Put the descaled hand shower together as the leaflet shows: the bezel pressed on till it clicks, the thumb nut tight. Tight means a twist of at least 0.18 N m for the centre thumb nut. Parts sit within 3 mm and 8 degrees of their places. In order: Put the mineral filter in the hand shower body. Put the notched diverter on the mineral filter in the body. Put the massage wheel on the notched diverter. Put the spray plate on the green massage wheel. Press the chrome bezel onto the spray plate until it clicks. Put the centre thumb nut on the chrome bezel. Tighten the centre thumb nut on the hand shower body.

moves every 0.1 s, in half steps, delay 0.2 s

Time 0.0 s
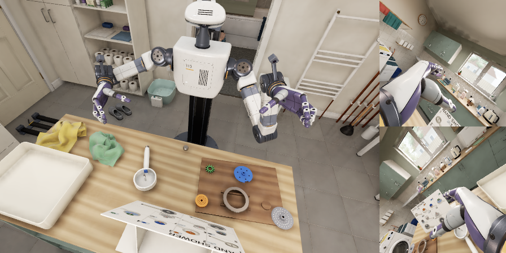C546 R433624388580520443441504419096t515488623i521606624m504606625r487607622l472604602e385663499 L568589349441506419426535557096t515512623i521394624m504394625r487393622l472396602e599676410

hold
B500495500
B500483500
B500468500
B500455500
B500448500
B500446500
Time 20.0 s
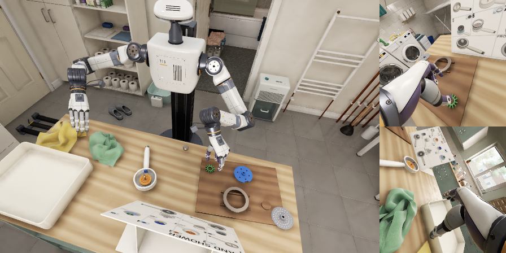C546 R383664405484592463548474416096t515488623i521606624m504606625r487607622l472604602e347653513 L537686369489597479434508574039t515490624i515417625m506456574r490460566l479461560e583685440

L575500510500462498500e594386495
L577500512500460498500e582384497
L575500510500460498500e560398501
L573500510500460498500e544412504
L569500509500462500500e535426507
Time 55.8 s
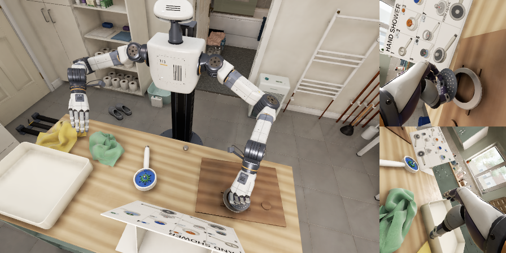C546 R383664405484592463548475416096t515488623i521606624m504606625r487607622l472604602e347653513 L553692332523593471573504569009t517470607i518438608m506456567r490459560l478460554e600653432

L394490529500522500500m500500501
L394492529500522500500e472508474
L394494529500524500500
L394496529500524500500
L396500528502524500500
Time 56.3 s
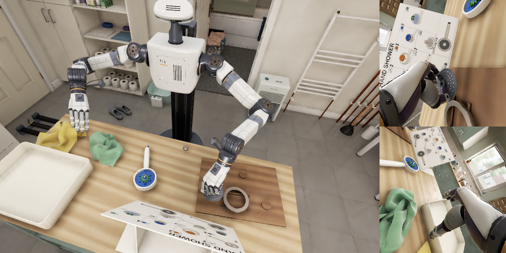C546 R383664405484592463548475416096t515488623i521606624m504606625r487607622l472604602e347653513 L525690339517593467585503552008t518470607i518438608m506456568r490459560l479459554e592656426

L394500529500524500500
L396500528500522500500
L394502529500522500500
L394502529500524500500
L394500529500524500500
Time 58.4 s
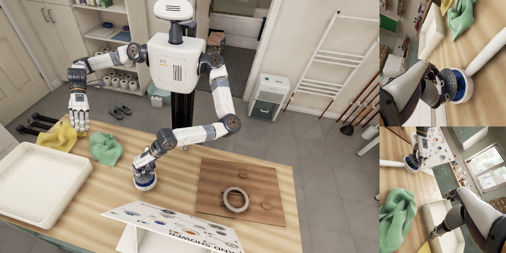C546 R383664405484592463548474416096t515488623i521606624m504606625r487607622l472604602e347653513 L455696358499593463600502502008t518470607i518438608m506456568r490459560l479459554e551666409

L500530500
L500522502
L500512502
hold
L500502500
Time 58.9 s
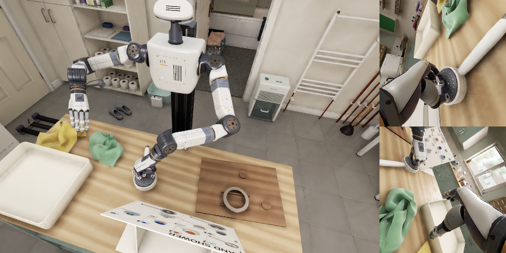C546 R383664405484592463548475416096t515488623i521606624m504606625r487607622l472604602e347653513 L455703358500593463600501502008t517470607i518438608m506456568r490459560l479459554e551668411

hold
Li501504499
Lt500499499i501502499
L500500500t499500500i500501500
L500496500t500502500i500498500
L500494500t500505501i499496500
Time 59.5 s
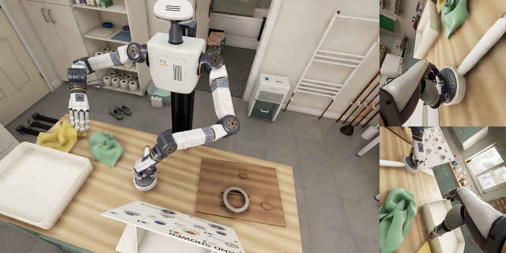C546 R383664405484592463548475416096t515488623i521606624m504606625r487607622l472604602e347653513 L455703358500593463600501502008t517470607i518438608m506456568r490459560l479459554e551668410

L500478500t500505501i499496500
L500456500t500502500i499496500m500500501r500500501l500500501
L506432500t500500499m500500504r500500502l500501502
L516418497500496500500m500500505l500501504
L542428493502490502500m500500504r500500502l500501504
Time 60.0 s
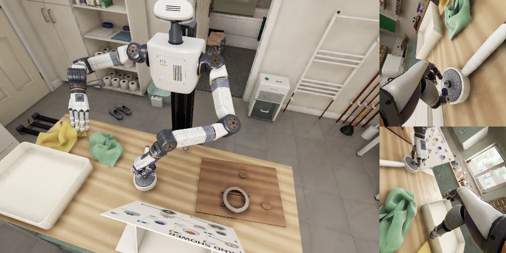C546 R383664405484592463548475416096t515488623i521606624m504606625r487607622l472604602e347653513 L455695358500593463600501502016t517474607i517432608m506456569r490459561l478460555e551665409

L577460486508482501500r500500502e556476504
L603488482510478501500m500500501r500500502
L613498479510476503500m500500501r500500502
L613502481510474503500r500500502
L613502481510474503500
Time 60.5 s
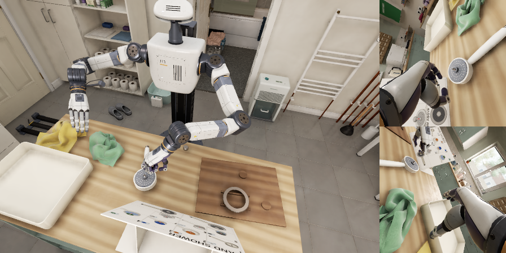C546 R383664405484592463548474416096t515488623i521606624m504606625r487607622l472604602e347653513 L475685355503595469599502517016t517474606i517432608m506456573r490459564l478461559e566660411

L613500481508474503500i500501499
L615502481508474505500
L613500481508474505500
L615500481510474505500
L613502481508474505500
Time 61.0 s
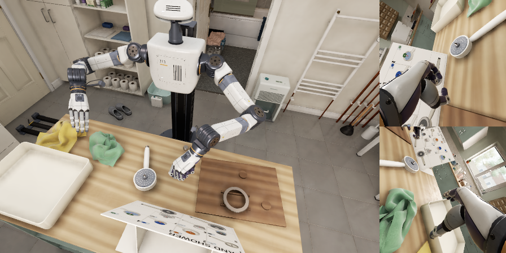C546 R383664405484592463548474416096t515488623i521606624m504606625r487607622l472604602e347653513 L504685350505597478592504540015t517474606i517432607m506456574r490459565l478461559e585658421

L613502481508474505500e555476540
L615502479508474505500
L615500481508474505500
L615502481507474507500
L611500481505474508500
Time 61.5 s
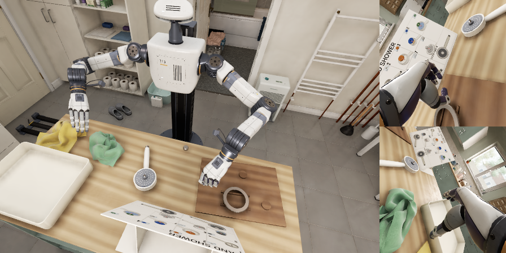C546 R383664405484592463548474416096t515488623i521606624m504606625r487607622l472604602e347653513 L534686346505599487580505560015t517474606i517432607m506456574r490459565l478461559e598653431

L597502484504478506500
L575500488504484504500
L548500492502488504500
L520500496
hold
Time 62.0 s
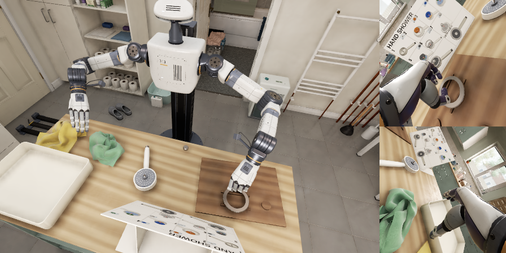C546 R383664405484592463548474416096t515488623i521606624m504606625r487607622l472604602e347653513 L556686342501600491568506573015t517474606i517432607m506456574r490459565l478461559e605650437

hold
Li500499500
Lt500504505i499492504m500499505r500501502
Lt500521514i499472508m499490521r499500513l501501507
Lt500542512i501459506m497456540r497476542l500495528
Lt497552497i504453496m498423530r494434545l495461545
Lt497540487i503467491m500425509r498413520l489422523
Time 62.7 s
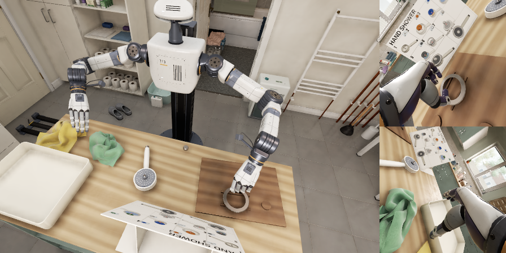C546 R383664405484592463548475416096t515488623i521606624m504606625r487607622l472604602e347653513 L556686342501600491567506574040t517487617i516413615m505451589r490460575l479462564e605650437

Lt496521486i503482492m499455492l492425496
Lt500507493
Lt501502497r501491495l501487489
L500502500t501497503i501505505m500506505r501504504l502503504
L502512496502500500500t501488510i500512510m500512510r500510509l502507507
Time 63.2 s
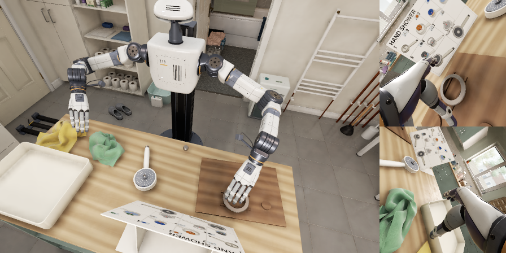C546 R383664405484592463548474416096t515488623i521606624m504606625r487607622l472604602e347653513 L556686342501600491567506574096t514536607i521371607m504370608r487372605l470380589e605650437

L501524490504500500500t500489509m500511509r500511509l501508507
L501536486506500502500t500490507i500507506m500505504r500504504
L501542484508500501500i500504503m500504503r500505503
L501548484508500501500t500499501i500501500m500501500
L501546484508500501500t500493503i500508503m500506502r500503502
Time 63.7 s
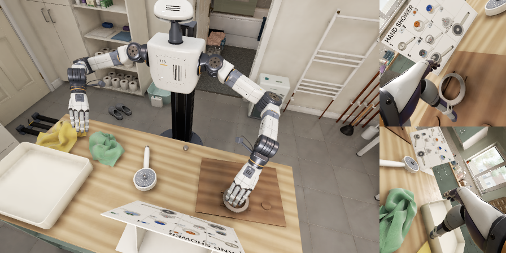C546 R383664405484592463548475416096t515488623i521606624m504606625r487607622l472604602e347653513 L556691340500600494567504574096t515523617i521382617m504381618r487380614l473390598e602653435

L501542488t500502499i500501501m500502501
L499532492502500502500t500498500i500499499m500499500
L500526496t500487504i500505502m500503501
L500520498500500500500t500501499i500499500m500500501
L500514500t500497501i500501501m500501501
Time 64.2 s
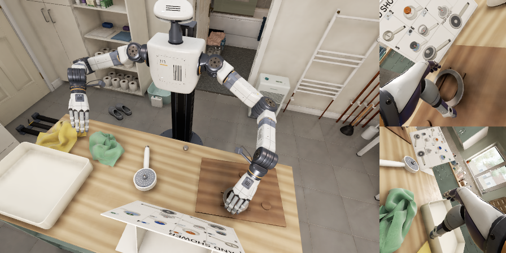C546 R383664405484592463548475416096t515488623i521606624m504606625r487607622l472604602e347653513 L556702337499600499567501574096t515520618i521386618m504384619r487384616l472390598e598657432

L500508500t500508497i500497499m500498500l499496497
hold
Ll500498498
hold
hold
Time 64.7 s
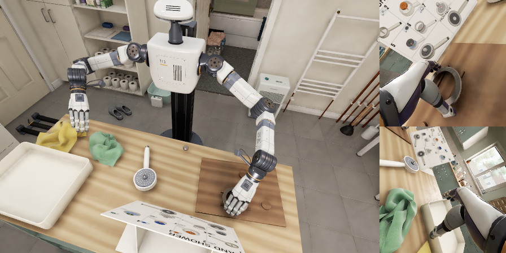C546 R383664405484592463548475416096t515488623i521606624m504606625r487607622l472604602e347653513 L557704337499600499567501574096t515521618i521386619m504385620r487384616l472387596e598657432

L498504498t500495503i500504503m500505503r500505503l499510506
L496506496l499509506
Lt500495503i500506503m500505503r500505503
Lt500495503i500507504m500505503r500505503l500505502
Lt500495502i500506503m500505502r500505502l500504502
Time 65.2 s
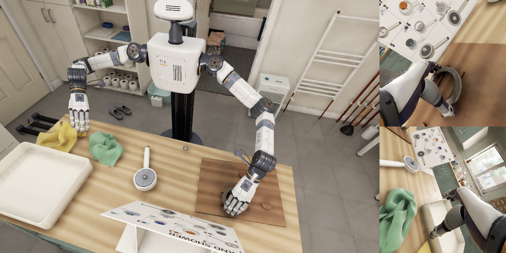C546 R383664405484592463548475416096t515488623i521606624m504606625r487607622l472604602e347653513 L556705337499600499567501574096t515518620i521389622m504389623r488388619l472399604e597658431

Lt500500499i501500500m500506501r500505502l500502501
Lt500490503i500504501m500502500r500505501l500495498
Lt500481505i499508502m500503500
Lt500472506i499511502m500504500
L502502500r500503501
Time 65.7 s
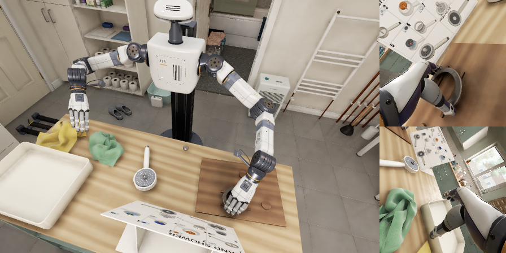C546 R383664405484592463548474416096t515488623i521606624m504606625r487607622l472604602e347653513 L556705337499600499567502574096t515517621i521392623m504393625r488396622l472400605e597658431

L502490500t500475505m501505501
L500476498m501506501e506482498
L500460498e506478496
L500454500
L500468500
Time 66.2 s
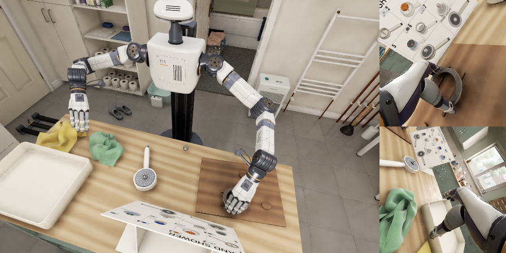C546 R383664405484592463548475416096t515488623i521606624m504606625r487607622l472604602e347653513 L556702336499600499567501574096t515515622i521393624m504393625r487396622l472399604e598655431

L500488500
hold
hold
hold
L472496506
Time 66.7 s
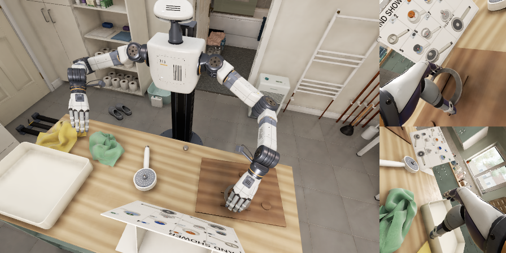C546 R383664405484592463548475416096t515488623i521606624m504606625r487607622l472604602e347653513 L556697336499600499567501574096t515515622i521393624m504393625r487396622l472399604e598654431

L443490513500502500500
L415486519
L399482522502504502500
L390482525
L390482525502504502500
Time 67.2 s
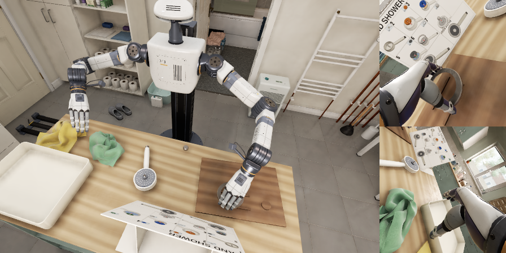C546 R383664405484592463548475416096t515488623i521606624m504606625r487607622l472604602e347653513 L543694339499600499568501573096t515515622i521393624m504393625r487396622l472399604e596655429

L390482525
L390484525500504502500
L388486527502504504500e457506467
L388488525t499475505i499509502r501503501
L388492525502504502500
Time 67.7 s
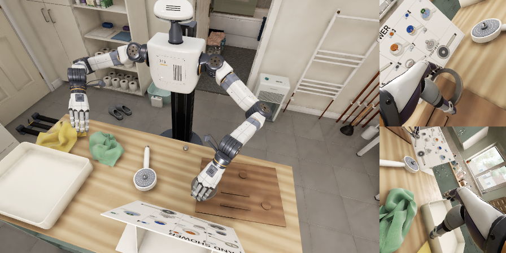C546 R383664405484592463548475416096t515488623i521606624m504606625r487607622l472604602e347653513 L515690346497600501570501571096t515515622i521393624m504393625r487396622l472399604e586658421

L388494527
L390496525500504502500
L388500527500504502500
L388502525
L388500525500502502500
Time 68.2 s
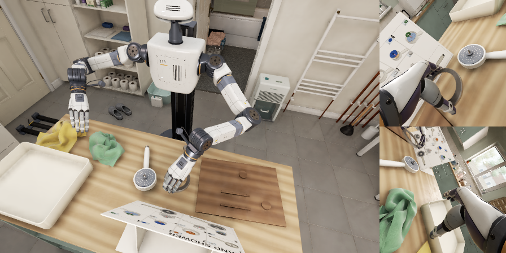C546 R383664405484592463548475416096t515488623i521606624m504606625r487607622l472604602e347653513 L486688353496600502573502569096t514515622i521393624m504393625r488395622l472399604e569661413

L390502525502504502500
L400506524e426502482
L425518518500502502500t500475505i498508502e445504490
L455526510
L480524504
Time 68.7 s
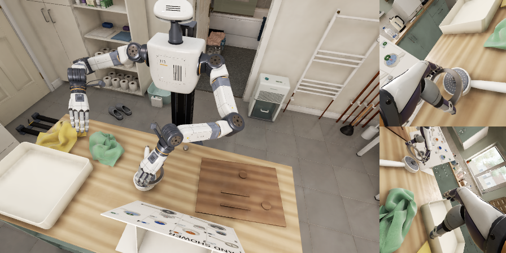C546 R382664405484592463548475416096t515488623i521606624m504606625r487607622l472604602e347653513 L458689359495600504574501567096t514515622i521393624m504393625r488395622l472399604e550662408

L494512502
hold
hold
hold
L500518498
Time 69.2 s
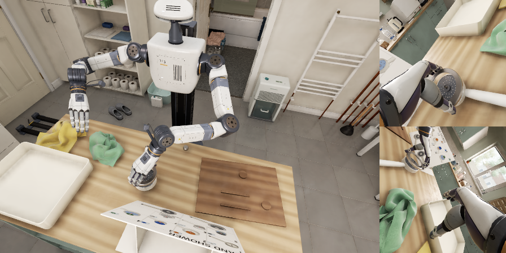C546 R383664405484592463548475416096t515488623i521606624m504606625r487607622l472604602e347653513 L454693360494600503574502567096t514515622i521393624m504393625r488395622l472399604e548664408

L500536498502500502500
L500540498
L500530500
L500522500
L500518500
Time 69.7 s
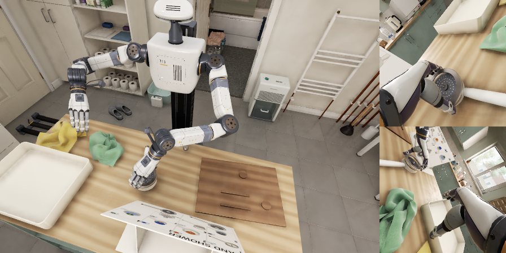C546 R383664405484592463548475416096t515488623i521606624m504606625r487607622l472604602e347653513 L454699360493600504574502567096t514515622i521393624m504393625r488395622l472399604e548667410

L500518500
L500518500t501475505r501504501
L500518500
hold
hold
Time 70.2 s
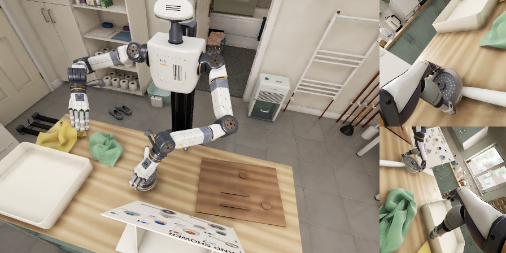C546 R383664405484591463548474416096t515488623i521606624m504606625r487607622l472604602e347653513 L454702360493600504574503567096t514516622i521393624m504393625r488395622l472399604e548668410

L500504500
L500496500
L500494500
L500494500i498507502
hold
hold
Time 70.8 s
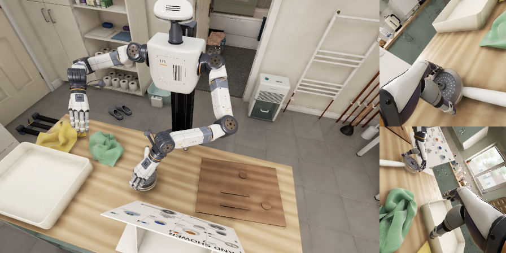C546 R383664405484592463548475416096t515488623i521606624m504606625r487607622l472604602e347653513 L454702360494600505574502567096t515515622i521393624m504393625r488396622l472399604e548668410

hold
hold
R516508499500492500500t500511501i500489501m500488500r500488500l500491505 L500502500t501488503i499503501m500503500r500502500l500499500
R536516497500482502500 L500504500t499500500i500499500m500501500r500500501
R554522496502474504500t500513501i500487500m500488500r500489500l501491504 Lt500502499i500498499m500498499r500498499l500499499
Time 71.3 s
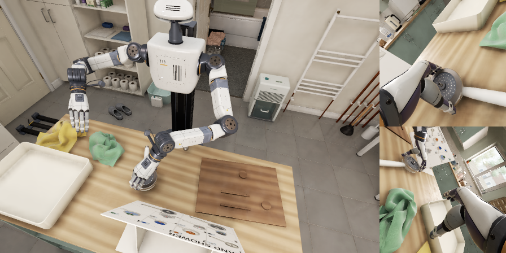C546 R384664405485592463550475417096t515491624i521602625m504603625r488604622l472602603e347653513 L454701360493600504574502567096t515516622i521393624m504393625r488395622l472399604e548668410

R564526493502468504500t500512500i500489500m500488500r500488500l501491503 Lt500503499i500496498m500496498r500496498l500497498
R570530492502464506500t500512500i500488500m500488500r500488500l500492502 L502498500t501507497i500490494m500491494r500489494l500491494
R572532492502464506500t500511500i500490500m500489500r500489500l500491501 L502492500t501510493i500485491m500489493l500487491
R574530492500464506500t500510500m500498500l500493501 L502470500t499506495i500485490m501494496r500492495
R574530492500462504500t500502500i500497500m500496500r500496500l500495500 L500448502500502500500t499501498i501492494m501498499
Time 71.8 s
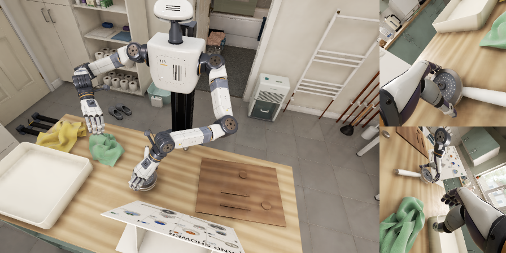C546 R400671403491592461572479434056t515511625i521582625m504583625r488583622l472586609e350661503 L454701360493600504574502567096t515525618i521386621m503384619r488386617l472390598e548668410

R572530492500464506500t500505500i500496500 L505428508498506498500t500498500i501499498
R572532492500464506500t501518497i500488499m500492499r500499500 L513422515498510496500t501498501i500504502
R572530492498464506500t500506500i500497500m500498500 L528446528496520494500
R572530492498464504500t500494500i500504500m500501500 L539478541493530493500e548484502
R574532492498464506500 L546496548491536493500
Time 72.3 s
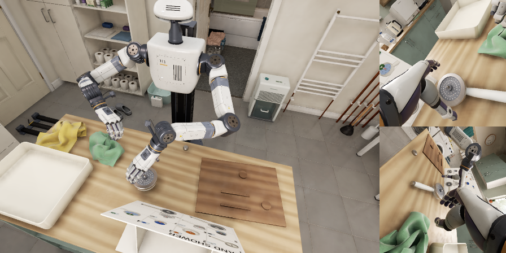C546 R419679401500592460591483461033t516526623i521572625m504576625r488579622l472581609e356668491 L457686363496600502579502561096t515524617i521381617m504382618r488382615l472385594e551661407

R574530492498464506500 L546500550489536493500
R572530492498464506500 L546502550489536493500
R572530492498464504500 L546502550492536495500
R570532492498464504500 L546502550490536495500
R566528493496466504500 L546502550490536495500
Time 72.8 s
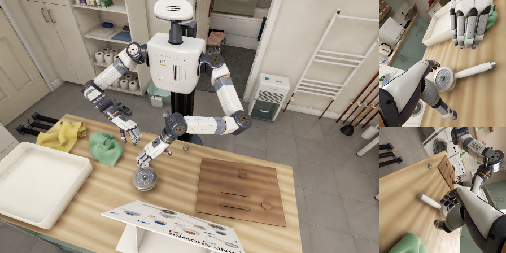C546 R438687399508591460599488493049t515515624i521579625m504579625r488579622l472581609e365674478 L469685376501600493595501532096t515524617i521382617m504382618r488382615l472385594e566660411

R554522494498472504500 L548502552490536495500
R540516497498480502500 L548502552490536497500
R520508498 L548500550488534499500
L546500550488536499500
R500500500500500500500 L546502552488536499500
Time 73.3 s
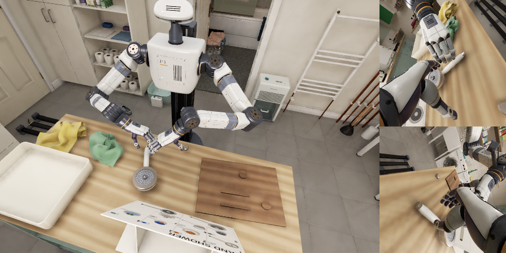C546 R451693397514591461599490514049t515515624i521579625m504579625r488579622l473582609e373676470 L481686388500598482600500501096t515524617i520382617m504382618r488382615l472385594e580659418

L548502550488536499500
L550502550488536499500
L550502548490534501500
L548502548490534503500
L546502546490532503500
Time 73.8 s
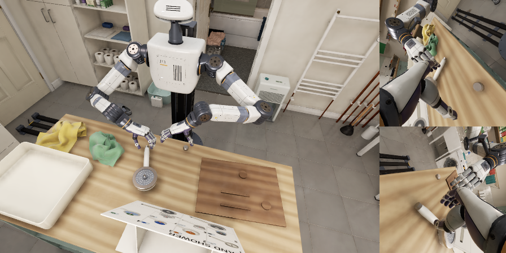C546 R451693397515591461599490514049t515515624i521579625m504579625r488579622l473581609e373677470 L493686401493596471595498469096t515524617i521382617m504382618r488382615l472385594e595656428

L537502537492526503500
L526502526494520502500
L513502513
hold
L500500500
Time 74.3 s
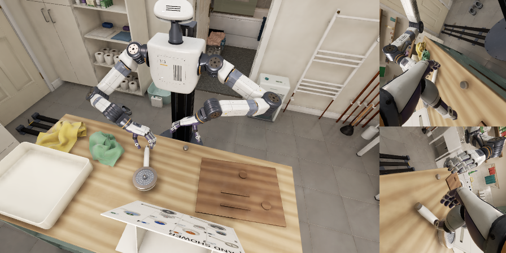C546 R451693397515591461599490514049t515515624i521579625m504579625r488579622l473581609e373677470 L501686409484593467587497451096t515524617i521382617m504382618r488382615l472385594e604651437

hold
hold
Li501501501
Lt500497502i501503503m500502502r500509503l500501501
Lt500493504i502507505m501506504r500542502l500520511
Lt502490505i502510505m502509506r501571477l504556507
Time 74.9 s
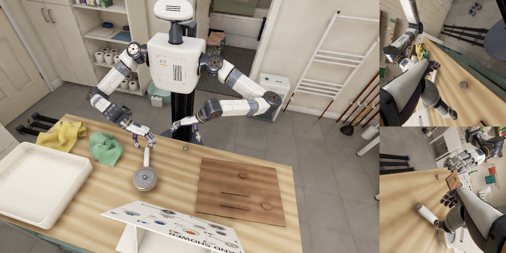C546 R451693397514591461599490514049t515515624i521579625m504579625r488579622l473581609e373677470 L501686409484593468587497451096t515524617i521383618m504382618r488384616l472385594e604651437

Lt501491504i502509504m502510505r502561456l507571479
Lt499494502r501532453l505550455
Lr501508477l502519462
Lr501501493l501501482
Lr501500498l500500495
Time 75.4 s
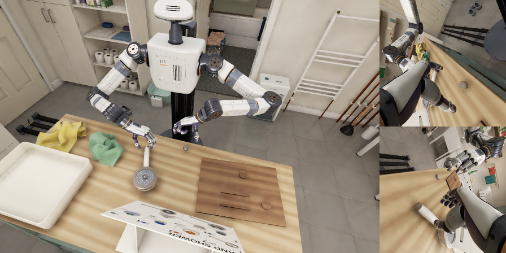C546 R451693397514591461599490514049t515515624i521579625m504579625r488579622l473581609e373676470 L501686409484593468587497451096t515512623i524394624m506394625r489460570l478462565e604651437

Ll500499497
Lr500500498l500500499
Lr500500497
Ll501500500
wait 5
R498520500 L500510500506500496500t500485502i500512501m500509500
R496538500500498500500 L498522498513500493500t500481502i500516501m500513500
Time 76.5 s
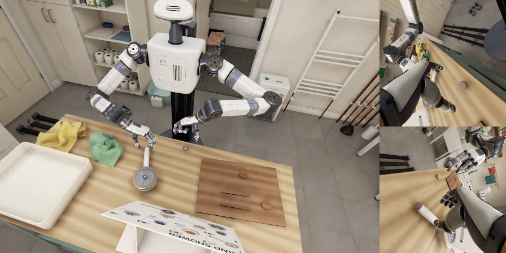C546 R451693397514591461599490514049t515515624i521579625m504579625r488579622l473581609e373677470 L501686409484593468587497451096t515512622i524394624m506394625r490460566l479461560e604651437

R496546500 L498534496521500490500t500483501i500514500m500513500
R498542498 L498542496525500488500t500488500i500512500m500513500
R500536498 L498546496527502488500t500488500i500513500m500512500
R500530500 L498546496527500488500t500495500i500512500m500512500
R500526500 L498546496525500488500t500496500i500505500m500510500e472520480
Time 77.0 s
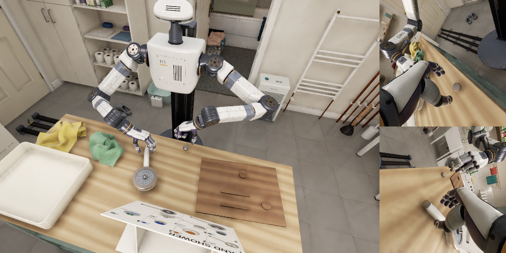C546 R450703397515591461598490515049t515515624i521579625m504579625r488579622l473581609e374680473 L501695409493599485587499450058t515488624i524417625m506414625r490460566l479461560e598657432

R500524500 L498544496519500490500t500498500i500503500m500505500e477514484
R500516502 L500540498511500493500t500497500m500503500
L500534500i500502500
L500522500t501490498i499506499m500506499r500499498l500500498
L500510500t500496500i500502500m500502500r499500500l500500499
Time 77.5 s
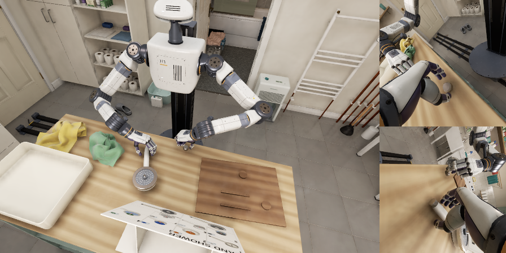C546 R450707397515591461598490515049t515515624i521579625m504579625r488579622l473581609e374682474 L501706409500600500587500450045t515483624i524424625m506424625r490460566l479461560e593661429

Lt500501500i500498500m500499500r500500501l500500501
Lm500497501r500500501l500500501
L500500500
hold
hold
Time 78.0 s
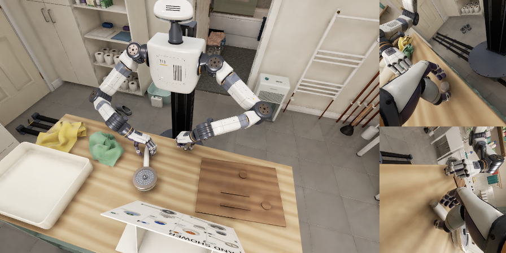C546 R450707397515591461598490515049t515515624i521579625m504579625r488579622l473581609e374682474 L501707409500600500587500450043t515482624i524424625m506424625r490460566l479461560e593661429

R500502500t500506500i500495500m500495500r500495500l500494500 L500502500t500495500i500504500m500505500
R500504500 L498504500
Ri500495500m500495500r500495500l500494500 Lt500495500i500504500m500505500
Rt500504500i500495500m500495500r500495500l500494500 L500502500t500496500i500504500m500505500
Rt500503500i500495500m500495500r500495500l500494500 Li500504500m500505500
Rt500503500i500495500m500495500r500495500l500495500 Lt500497500i500504500m500505500
Rt500504500i500495500m500495500r500494500l500495500 Lt500497500i500504500m500505500
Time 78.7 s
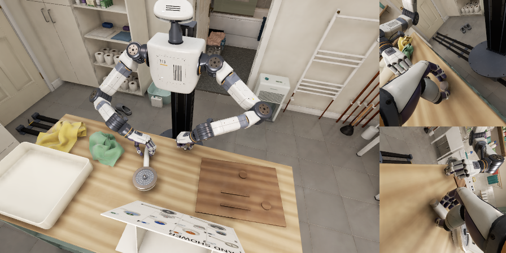C546 R450708397515591461598490515035t515521624i521571625m504571625r488572622l473572609e374682474 L501708409500600500587500450030t515476624i524430625m506431625r490460566l479461560e593662430

Rt500504500i500495500m500495500r500495500l500495500 Lt500501500i500504500m500501499
Rt500504500i500498500m500495500r500494500l500495500 Li500504500m500500499
R500502498t500504500i500501500m500501500r500494500l500495500 L500498498i500504500
Rt499500500i500499500m500499500 L500490498i500504500
Rt500506499i500495499m500497499 L498478500i500504500
